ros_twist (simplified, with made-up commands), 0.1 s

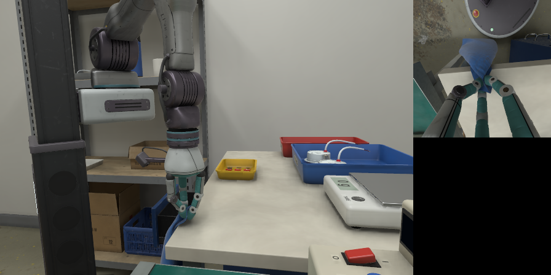R 83 -318 775, 0 1 -100, 99 17 0, 0, tips 0 -3 124, 8 5 126, -5 3 127. Camera -153 -757 987, 54 83 -14, 83 -55 -3

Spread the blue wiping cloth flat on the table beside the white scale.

twist: {linear: {x: 0.010, y: -0.057, z: -0.001}, angular: {x: 0.00, y: 0.00, z: 0.00}}
gripper: {position: 0.025}
thumb: {thumb_x: 0.000, thumb_y: 0.000, thumb_z: 0.000}
index: {index_x: 0.000, index_y: 0.000, index_z: 0.000}
middle: {middle_x: 0.000, middle_y: 0.000, middle_z: 0.000}
